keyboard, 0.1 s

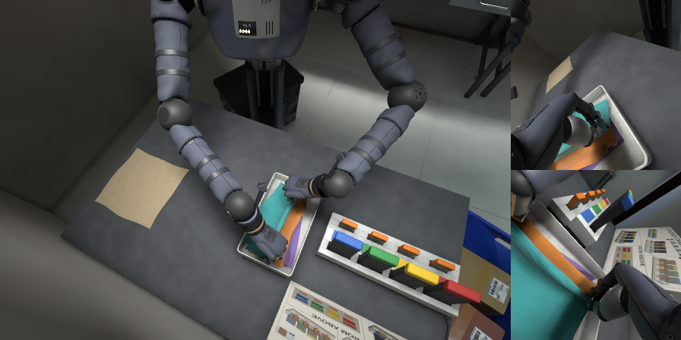R -3 840 173, -12 97 -23, 89 0 -45, 0, tips 14 32 125, 23 46 124, 5 47 125, -11 43 56, -22 42 51. L 86 838 362, -1 100 0, 89 0 -46, 0, tips 14 -43 123, 23 -56 125, 6 -56 124, -10 -43 56, -22 -42 51. Base. Camera 891, -5 88 48, 100 6 0

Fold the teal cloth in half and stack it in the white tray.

R> d5 f4 s2 L> d5 f4 s2
